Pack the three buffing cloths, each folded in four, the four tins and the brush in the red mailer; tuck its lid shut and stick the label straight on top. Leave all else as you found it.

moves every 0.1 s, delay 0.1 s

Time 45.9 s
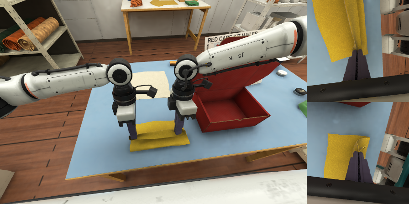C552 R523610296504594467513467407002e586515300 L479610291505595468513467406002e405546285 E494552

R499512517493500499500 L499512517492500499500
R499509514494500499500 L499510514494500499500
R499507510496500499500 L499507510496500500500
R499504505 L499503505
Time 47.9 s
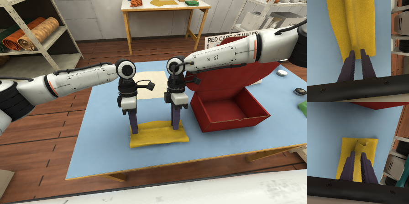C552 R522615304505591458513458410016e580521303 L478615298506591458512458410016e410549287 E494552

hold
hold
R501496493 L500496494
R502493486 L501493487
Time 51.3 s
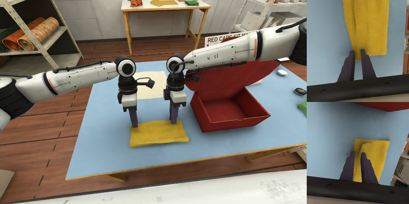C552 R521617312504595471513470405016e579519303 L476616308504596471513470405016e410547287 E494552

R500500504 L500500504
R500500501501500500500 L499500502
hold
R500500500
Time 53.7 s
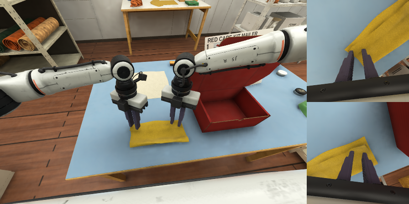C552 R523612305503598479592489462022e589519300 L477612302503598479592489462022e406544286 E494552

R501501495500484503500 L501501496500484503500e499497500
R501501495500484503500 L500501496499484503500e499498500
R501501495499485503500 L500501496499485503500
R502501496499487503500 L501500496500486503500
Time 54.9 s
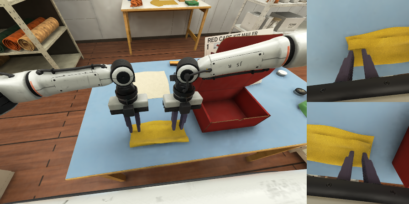C552 R524613301503598479599500513022e591521299 L478613298503598480599500513022e406543286 E494552

R500508500 L500509500
R500509499 L499509500
R500508500 L500507500
R500505500 L501505500
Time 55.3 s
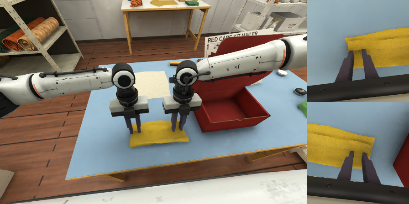C552 R524616301503598479599500514022e591523299 L478616298503598479599500514022e406545286 E494552

R500503500 L500504500
R500502500
R500502500 L500501500
hold
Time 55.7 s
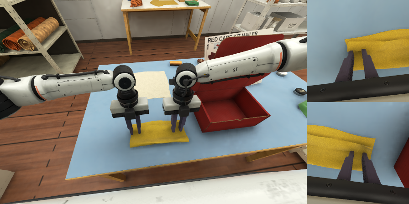C552 R524618301503598479599500514022e590524299 L478618298503598480599500514022e406546286 E494552

hold
R500500500500500500497 L500500500500500500497
hold
hold
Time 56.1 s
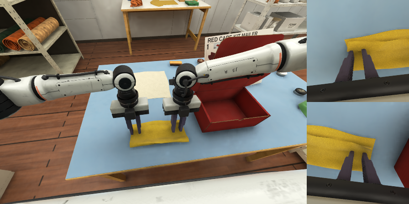C552 R524618301503598479599500514021e590524300 L478618298503598480599500514019e406546286 E494552

hold
R500500500500500500495 L500500500500500500495
hold
hold
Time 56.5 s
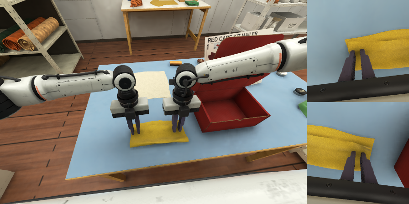C552 R524618301503598479599500514014e590524300 L478618298503598480599500514014e406546286 E494552

hold
R500500500500500500496 L500500500500500500496
hold
R500500500500500500497 L500500500500500500497
hold
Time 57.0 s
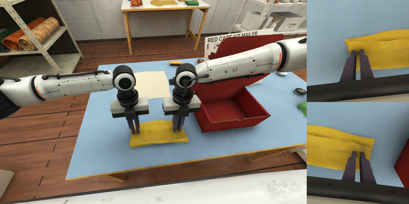C552 R524618301503598479599500514004e590524300 L478618298503598480599500514004e406546286 E494552

R500500500500500500505 L500500500500500500505
hold
hold
hold
hold
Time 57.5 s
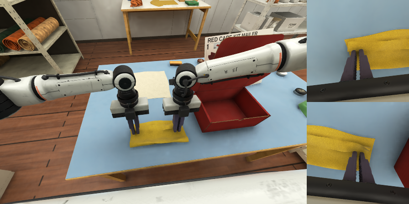C552 R524618301503598479599500514008e590524300 L478618298503598480599500514008e406546286 E494552

hold
R500500500500500500495 L500500500500500500495
hold
hold
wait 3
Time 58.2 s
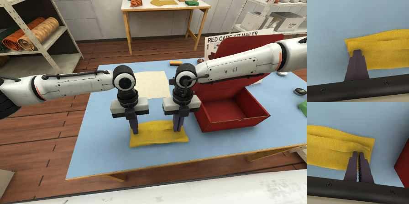C552 R524618301503598479599500514000e590523299 L478618298503598480599500514000e406546286 E494552

hold
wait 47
R500500501502500501500 L500501499501500500500
R500501503504500501500 L500502499502500500500
R499501505505500501500 L500501501503500501500
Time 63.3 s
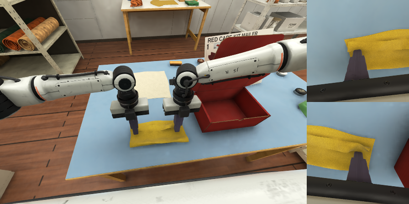C552 R524618301502598482599500514000e591523299 L478618298503598481599500514000e406546286 E494552

R498500507505500501500 L499501504505500501500
R499500509506500501500 L499501508507500501500
R499500509506500500500 L499500511507500501500
R499500508504500500500 L499500511505500501500
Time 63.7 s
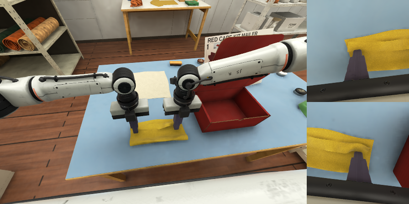C552 R524618305501600491599500514000e591522299 L478618301501599490599500514000e405545286 E494552

R499500508503500500500 L498500510503500500500
R499499509 L499499510502500500500
R498498509 L499498509
R499498508 L499498507
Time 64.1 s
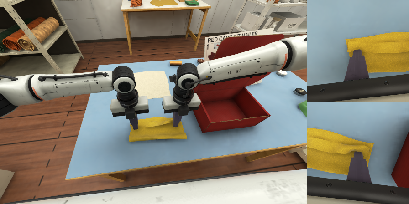C552 R523618309501600493599500514000e591522299 L477618305501600493599500514000e406544286 E494552

R499498505 L499498505
R499499502 L500498503
R500500501
hold
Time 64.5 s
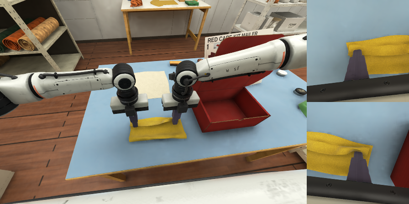C552 R523617310501600493599500514000e590522299 L477617306501600493599500514000e406544286 E494552

hold
hold
R500496502503500501500 L500497499
R499492504506500501500e503490497 L500493499
R498492504505500501500 L499493497502500500500
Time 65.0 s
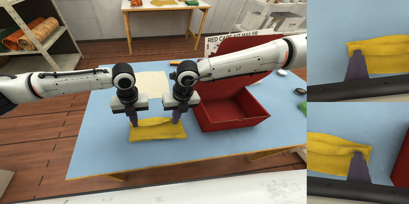C552 R523615311500600498599500514000e591520299 L477616306501600493599500514000e406543286 E494552

R497495505 L498495495503500500500
R496497507501500500500 L497497494504500501500
R496498509 L497498492505500501500
R497500510 L496499492
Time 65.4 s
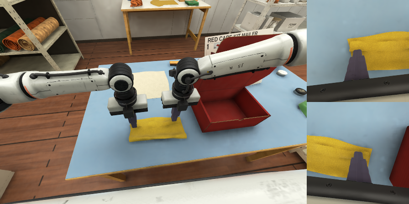C552 R521614314500600500599500514000e590519299 L476614303500600499599500514000e403542285 E494552

R497502510 L496500493
R497503510 L497501495
R497503509 L497502495
R498503508 L498501496
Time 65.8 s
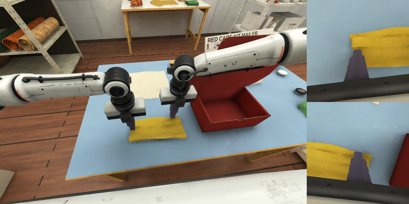C552 R520615318500600500599500514000e588520300 L475614301500600500599500514000e401542284 E494552

R499503506 L499501497
L499500498
R500500501
hold
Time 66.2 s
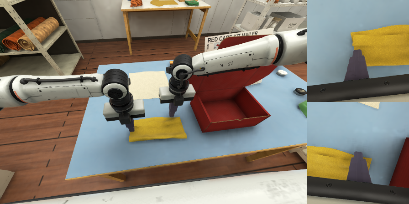C552 R520615320500600500599500514000e587521300 L474614300500600500599500514000e401542284 E494552

hold
R503498496500500500509 L500499502500500500509
R508495492500500500518 L499498504500500500518e501495501
R512494489 L498498505
R514495487500500500525 L498498506500500500525
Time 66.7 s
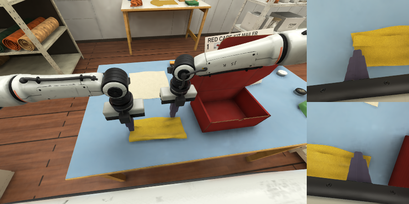C552 R522614318500600500599500514000e591520299 L474614301500600500599500514000e401541284 E494552

R514499485 L498500507
R513502484500500500507 L498501507500500500513
R510503486 L498502506
R508503489e506498496 L498503505
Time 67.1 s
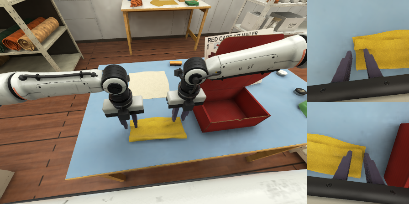C552 R528614311500600501599500514032e597519295 L473614304500600500599500514032e400541284 E494552

R505506494 L499506502
R502508498 L500508500
R500508499 L500507500
R499506500 L500506500
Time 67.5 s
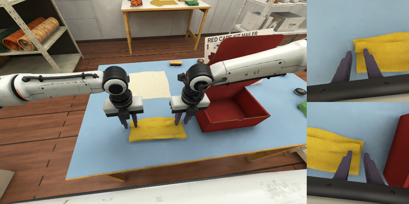C552 R530617309500600500599500514032e598520295 L473617305500600500599500514032e401542284 E494552

R500504500 L500504500
R500503500 L500503500
R500502500
L500501500
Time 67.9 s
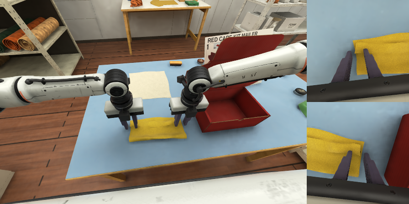C552 R529618309500600500599500514032e597521296 L472618305500600500599500514032e401543283 E494552

hold
R500500500500500500495 L500500500500500500495
hold
hold
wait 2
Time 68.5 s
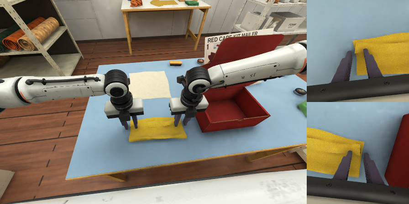C552 R529619309500600500599500514027e597521296 L472618305500600500599500514029e401543283 E494552

hold
R500500500500500500495 L500500500500500500495
hold
hold
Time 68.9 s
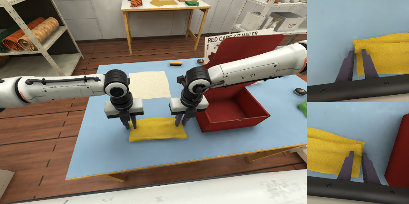C552 R529618309500600500599500514022e597521296 L472618305500600500599500514022e401543283 E494552

hold
R501500500500500500495 L500500500500500500495
hold
hold
hold
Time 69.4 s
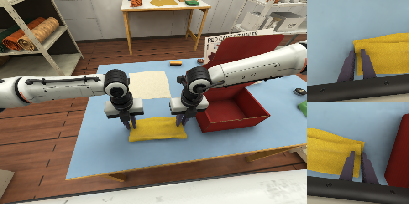C552 R530618309500600500599500514017e597521295 L472618305500600500599500514017e401543283 E494552

R500500500500500500495 L500501500500500500495
hold
L500500500
hold
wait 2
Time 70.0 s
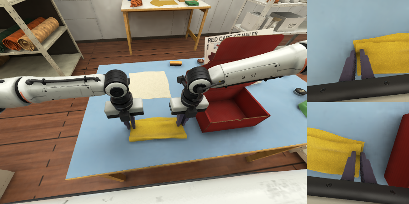C552 R530618309500600500599500514012e598521295 L472618305500600500599500514012e401543283 E494552

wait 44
R500501500499500500494 L500500500500500500494
R500501500499500500494 L500500500500500500494
R500500500500500500494 L500500500500500500494
R500500500501500500495
hold
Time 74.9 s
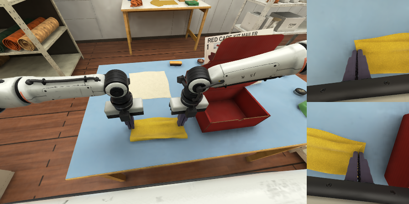C552 R530618309500600500599500514003e598521295 L473618305500600500599500514002e401543283 E494552

hold
hold
hold
hold
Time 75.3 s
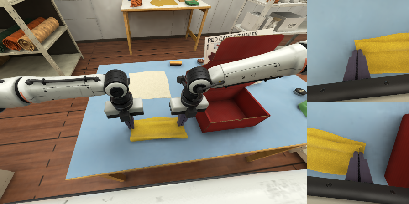C552 R530618309500600500599500514001e598521295 L473618305500600500599500514002e401543283 E494552

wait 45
R500497501 L500497501
R500493502 L499493502
R500489504 L499489503500500500495
R500486505 L499486504
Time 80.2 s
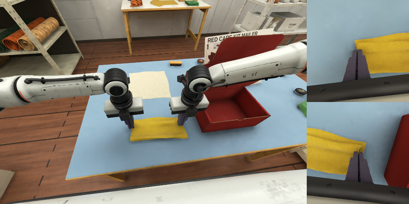C552 R530616309500600500599500514001e598520295 L472616305500600500599500514002e400542283 E494552

R500485505 L499485504
R500486505 L499486504
R500486504 L499486504
R500486505 L498486504
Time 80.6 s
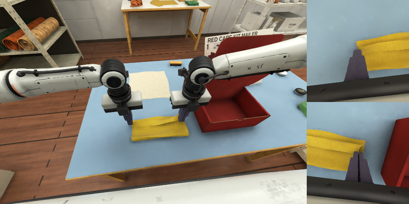C552 R530610311500600500599500514001e599517294 L472610307500600500599500514000e400539284 E494552

R500489504 L499489503
R499492503 L500492503
hold
R500499501
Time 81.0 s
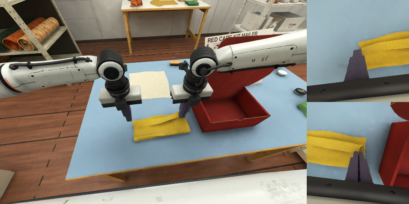C552 R529606313500600500599500514001e599516293 L472606308500600500599500514000e400537284 E494552

hold
hold
hold
L503504497500500500512
L507509494500500500524
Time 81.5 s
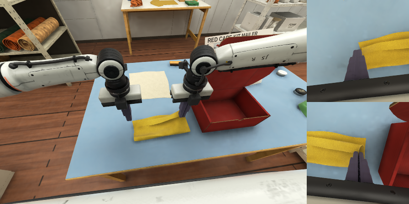C552 R529606313500600500599500514001e599516294 L472606308500600500599500514000e401537284 E494552

L509512492
L510513491500500500533
L510512492
L509511494e506502503
